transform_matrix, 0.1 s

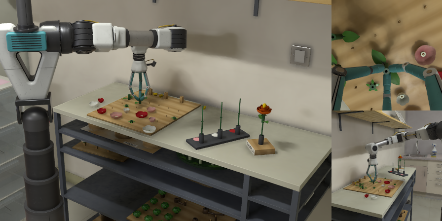R 440 -475 58, 0 0 -100, -97 23 0, 7, tips 0 -11 198, 8 5 198, -7 5 199. Base. Camera -1778 -198 927, 91 -17 -39, -18 -98 1
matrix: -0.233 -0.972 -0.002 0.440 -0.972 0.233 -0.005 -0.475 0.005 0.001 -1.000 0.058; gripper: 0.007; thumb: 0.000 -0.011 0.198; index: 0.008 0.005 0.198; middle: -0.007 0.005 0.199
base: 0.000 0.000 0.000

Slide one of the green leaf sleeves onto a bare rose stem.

matrix: -0.147 -0.989 -0.002 0.405 -0.989 0.147 -0.004 -0.509 0.004 0.002 -1.000 0.078; gripper: 0.000; thumb: 0.000 -0.002 0.195; index: -0.003 -0.003 0.194; middle: 0.004 -0.004 0.194
